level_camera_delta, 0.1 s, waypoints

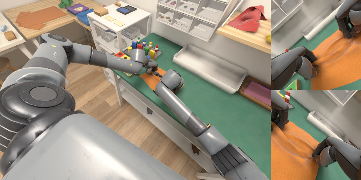R 229 594 416, 1 100 1, 74 -1 67, 0, tips 16 50 119, 24 54 124, 6 56 124, -13 50 121. L 105 596 536, 2 100 0, -77 1 -64, 5, tips 19 -46 116, 25 -63 122, 6 -71 122, -15 -74 121. Base. Camera 610, 0 83 56, 100 0 0

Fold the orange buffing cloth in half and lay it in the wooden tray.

R500506500499499500501t505521488i499484492m500490495r500501500 L497504499499500501516t499517506i501494502m500499501r500502500 B500500501
